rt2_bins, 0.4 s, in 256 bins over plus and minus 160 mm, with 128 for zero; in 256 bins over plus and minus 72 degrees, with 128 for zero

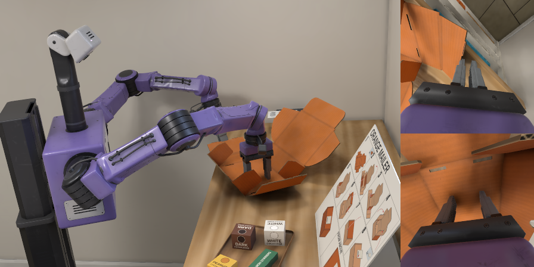R 582 -80 15, 0 0 -100, -99 -12 0, 55. L 541 234 34, 20 -23 -95, -17 95 -27, 14. Base. Camera 204 -1480 742, 14 92 -36, 98 -18 -10

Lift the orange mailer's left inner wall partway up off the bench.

0 128 128 128 128 128 128 105 134 109 134 94 125 124 209 128 128 128
